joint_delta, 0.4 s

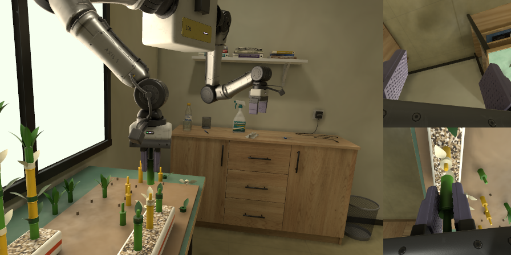R joints 41 76 -91 101 64 -46 87, 316 -484 230, 0 0 -100, -78 -62 0, 17. L joints -16 14 -3 133 14 -115 13, 274 263 309, 0 0 -100, 0 -100 0, 94. Torso joints 652. Base. Camera 758 -923 441, -58 79 -18, 80 60 4

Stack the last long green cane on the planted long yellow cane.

R498492501485503504493483 B500500500
